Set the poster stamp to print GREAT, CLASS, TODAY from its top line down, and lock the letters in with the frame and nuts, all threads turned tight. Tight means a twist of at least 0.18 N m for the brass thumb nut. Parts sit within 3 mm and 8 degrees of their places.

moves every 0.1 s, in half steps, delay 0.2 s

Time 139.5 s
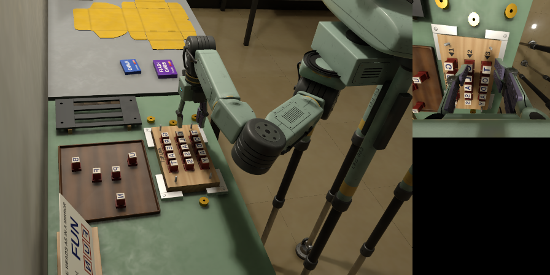C539 R510699508501600500588499547067e546645426

R387500534500434502500
R384500536501432502500
R384500536501432502500
R387500534500434502500
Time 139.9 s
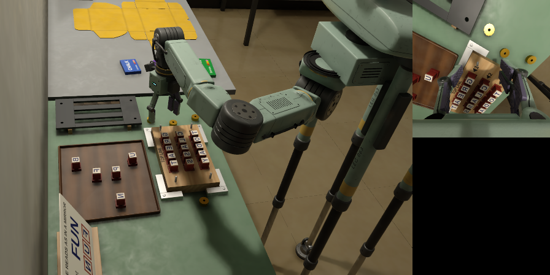C539 R489699515501600500561500579076e533642439

R387500534500434502500
R387504534499434504500
R394510532499438504500
R409520527501448502500
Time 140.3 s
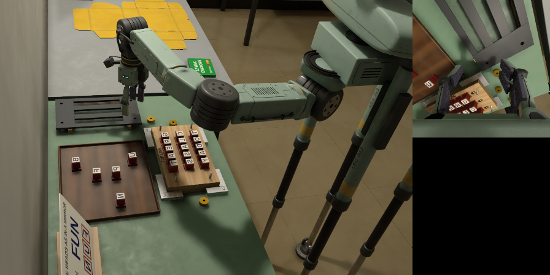C539 R461699523501600500509500600076e521641456

R426526523501458502500
R449524514499470504500
R469516509499482504500
hold
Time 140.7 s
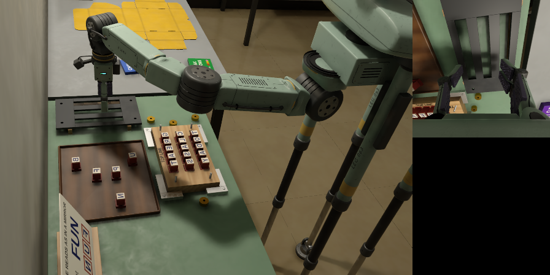C539 R445703528501600500477500597076e515644471

R496502501
hold
R500500500500500500500
hold
